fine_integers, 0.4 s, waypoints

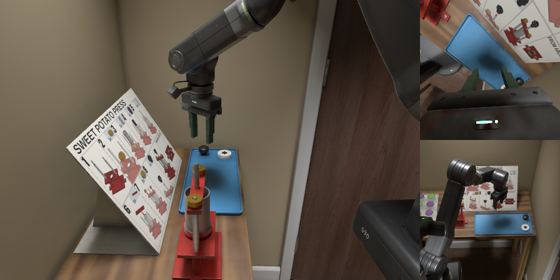R 500 -382 163, 0 1 -100, 69 -72 -1, 52. Base. Camera 512 359 498, -4 -90 -43, -100 5 0
49976,-38186,16316,-29076,-11672,-7,5195,0,0,0

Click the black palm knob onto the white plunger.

49221,-52159,9674,-27558,-15067,-39,5195,-3,9,0
